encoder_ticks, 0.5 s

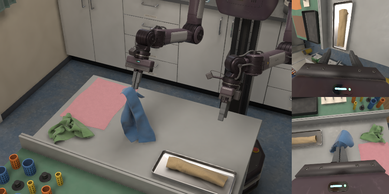R joints 19 -3 16 96 0 -82 -16, 623 -316 1110, 53 -1 -85, -1 -100 1, 3. L joints 30 5 -24 83 -33 -81 -33, 635 71 1086, 47 0 -88, -88 0 -47, 60. Torso joints 944. Base. Camera 1772 272 2069, -71 -33 -62, -41 91 -1
2260,2010,2231,3144,2043,1110,1866,3,2387,2103,1777,2990,1668,1132,1668,60,944,0,0,2048

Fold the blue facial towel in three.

2258,2009,2231,3148,2043,1109,1866,5,2385,2103,1778,2993,1667,1130,1668,60,944,0,0,2048
